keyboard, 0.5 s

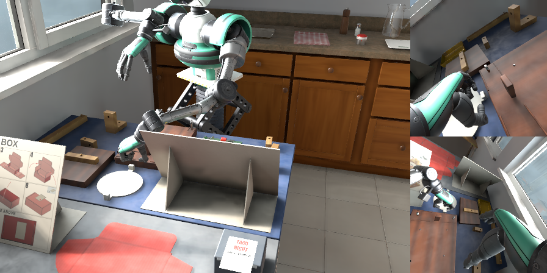R -259 483 1443, 0 100 0, -71 0 -70, 96, tips 15 -12 123, 21 106 124, 4 106 125, -13 107 122, -28 104 102. L -258 749 1231, 4 99 12, 97 -1 -26, 22, tips 17 -21 106, 17 -72 108, 6 -44 74, -10 -40 66, -21 -39 60. Base. Camera 1542, 0 46 89, 100 0 0

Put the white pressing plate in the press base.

L> a14 f33 w6 e1 j1
